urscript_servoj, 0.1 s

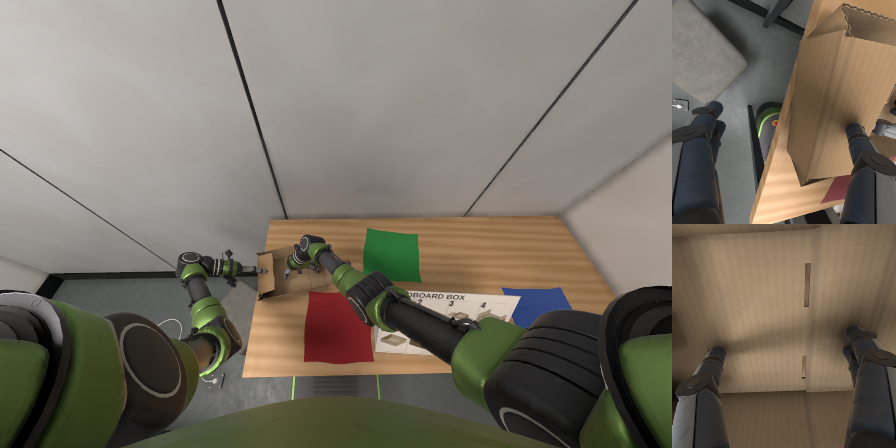R joints -36 30 36 44 -59 89, 483 150 16, 0 -1 -100, 27 -96 1, 126, tips 0 -75 145, 12 74 147, -12 74 146. L joints 40 12 66 52 -106 64, 449 368 58, 7 -31 -95, 20 -93 32, 126, tips 0 79 144, 12 -74 147, -12 -74 147. Torso joints 752. Base. Camera 100 -1 967, 56 0 -83, -1 -100 0
servoj([-0.6240, 0.5306, 0.6287, 0.7706, -1.0355, 1.5580]) # right
rq_move(0) # right
set_thumb([0.000, -0.075, 0.145]) # right
set_index([0.012, 0.074, 0.147]) # right
set_middle([-0.012, 0.074, 0.146]) # right
servoj([0.6929, 0.2098, 1.1485, 0.9098, -1.8469, 1.1203]) # left
rq_move(0) # left
set_thumb([0.000, 0.079, 0.144]) # left
set_index([0.012, -0.074, 0.147]) # left
set_middle([-0.012, -0.074, 0.147]) # left
set_torso([0.752])
set_base([0.000, 0.000, 0.0000])

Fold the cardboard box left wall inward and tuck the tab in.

servoj([-0.6249, 0.5483, 0.5609, 0.7858, -1.0058, 1.5274]) # right
rq_move(19) # right
set_thumb([0.000, -0.070, 0.147]) # right
set_index([0.012, 0.070, 0.148]) # right
set_middle([-0.012, 0.067, 0.149]) # right
servoj([0.6485, 0.1717, 1.2367, 0.8257, -1.7990, 1.1624]) # left
rq_move(14) # left
set_thumb([0.000, 0.062, 0.150]) # left
set_index([0.012, -0.073, 0.147]) # left
set_middle([-0.012, -0.073, 0.147]) # left
set_torso([0.751])
